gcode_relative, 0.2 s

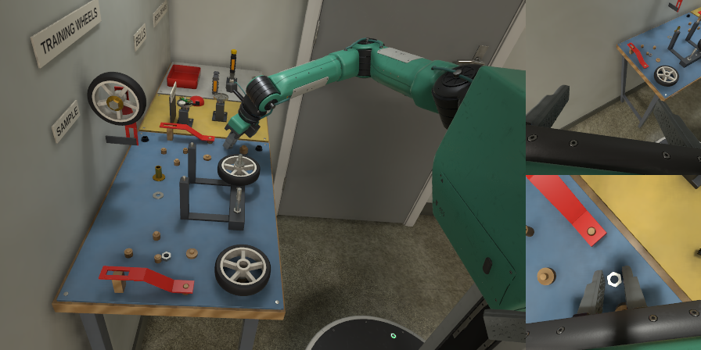R 547 -499 844, 36 -21 -91, -53 -85 -1, 23. L 378 316 1208, 70 -39 -59, -59 -79 -18, 110. Base. Camera 552 392 1413, -11 -79 -61, -99 4 13

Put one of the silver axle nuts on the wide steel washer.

T1 G91 G1 X0.0 Y0.0 Z0.0 A0.0 B0.0 C0.0 S0.0
